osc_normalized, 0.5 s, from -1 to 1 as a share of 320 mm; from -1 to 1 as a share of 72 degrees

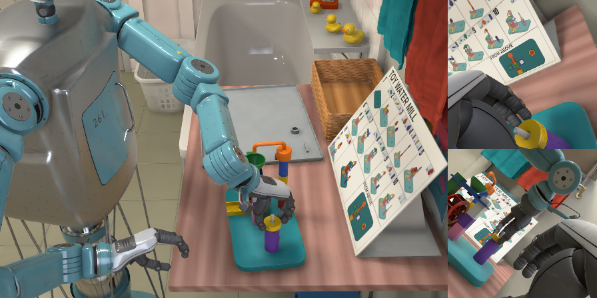R 310 -205 98, 60 30 -74, 66 34 67, 36, tips 15 21 125, 21 72 125, 5 73 126. L 507 -74 106, 0 0 -100, -79 -61 0, 38, tips 15 -20 124, 21 -73 126, 4 -73 125. Base. Camera 579 -925 930, -16 79 -59, 98 18 -4

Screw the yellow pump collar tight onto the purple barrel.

[0.000, 0.000, 0.000, 0.000, 0.000, 0.000, 0.25, 0.000, 0.000, 0.000, 0.000, 0.000, 0.000, 0.000, 0.000, 0.000, 0.001, -0.001, -0.008, 0.000, -0.002, -0.262, 0.62, 0.001, -0.008, -0.003, 0.000, 0.013, -0.003, 0.000, 0.007, -0.003, 0.000, 0.000, 0.000]
